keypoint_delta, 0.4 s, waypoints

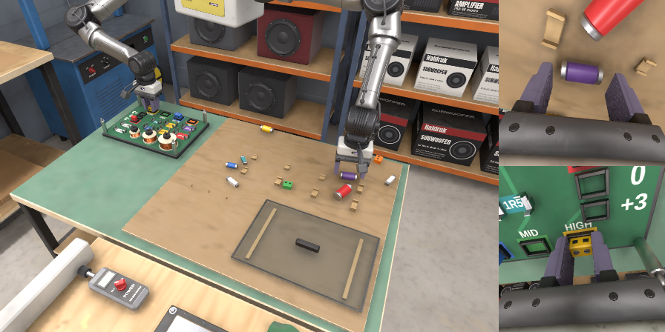R -380 703 1161, 0 100 0, -91 0 42, 25. L 299 698 781, 0 100 0, -97 0 24, 66. Base. Camera 744, 0 66 75, 100 0 0

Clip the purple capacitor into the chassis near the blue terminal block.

R499504500478500510522500490 L501508499499500498500500499 B500500500
